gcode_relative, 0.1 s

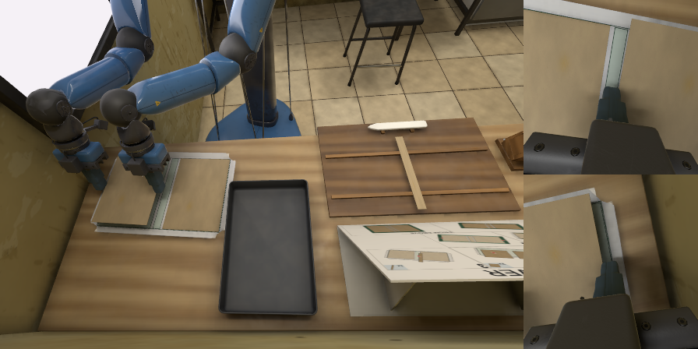R 664 -163 48, 33 6 -94, 22 -98 1, 0. L 627 0 47, 32 9 -94, 22 -98 -2, 0. Base. Camera 807 391 620, -43 -22 -88, -30 95 -9

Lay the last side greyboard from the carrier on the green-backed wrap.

T1 G91 G1 X0.7 Y-2.2 Z-6.9
T2 G91 G1 X-0.1 Y-0.4 Z-6.7 A-0.2 B-0.3 C0.5 S0.0
